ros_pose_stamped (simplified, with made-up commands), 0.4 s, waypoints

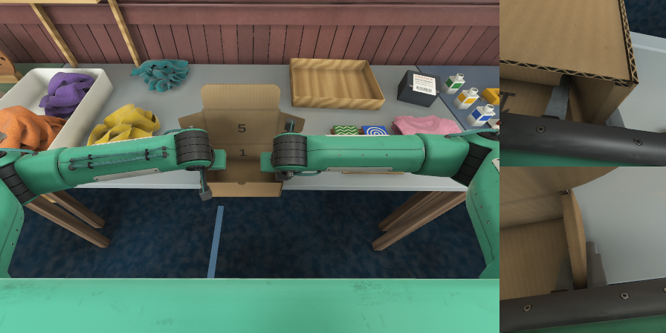R 521 -83 786, 45 0 -89, 0 -100 0, 9. L 524 117 791, 44 0 -90, 0 100 0, 28. Base. Head 0 54. Camera 127 0 1341, 59 0 -81, 0 -100 0
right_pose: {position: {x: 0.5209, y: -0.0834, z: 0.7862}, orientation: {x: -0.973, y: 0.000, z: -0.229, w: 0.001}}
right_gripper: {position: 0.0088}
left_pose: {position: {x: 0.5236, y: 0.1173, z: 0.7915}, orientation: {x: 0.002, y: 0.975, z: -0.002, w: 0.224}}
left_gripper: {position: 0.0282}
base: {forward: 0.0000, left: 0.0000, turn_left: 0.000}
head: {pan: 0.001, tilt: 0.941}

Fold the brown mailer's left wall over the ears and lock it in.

right_pose: {position: {x: 0.5210, y: -0.0826, z: 0.7824}, orientation: {x: -0.973, y: -0.001, z: -0.230, w: 0.004}}
right_gripper: {position: 0.0044}
left_pose: {position: {x: 0.5244, y: 0.1277, z: 0.7899}, orientation: {x: 0.003, y: 0.975, z: 0.001, w: 0.223}}
left_gripper: {position: 0.0091}
base: {forward: -0.0001, left: -0.0001, turn_left: 0.000}
